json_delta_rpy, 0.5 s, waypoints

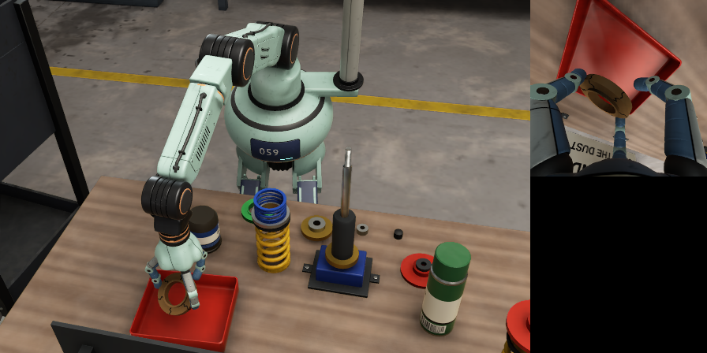R 626 -147 110, 0 0 -100, 4 100 0, 80, tips 0 -58 147, 29 17 145, -44 29 147. Base. Camera 1410 129 1097, -75 -9 -65, -8 100 -4

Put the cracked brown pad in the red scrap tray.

{"arm": {"position": {"x": 6.4, "y": -14.8, "z": -69.8}, "rotation": {"roll": 0.1, "pitch": 0.4, "yaw": -0.9}, "grip": 0.46, "thumb": {"thumb_x": 0.0, "thumb_y": 13.2, "thumb_z": -0.8}, "index": {"index_x": -0.3, "index_y": -0.3, "index_z": -0.8}, "middle": {"middle_x": 11.1, "middle_y": -18.2, "middle_z": -2.1}}, "base": {"forward": 0.1, "left": 0.0, "turn_left": 0.0}}
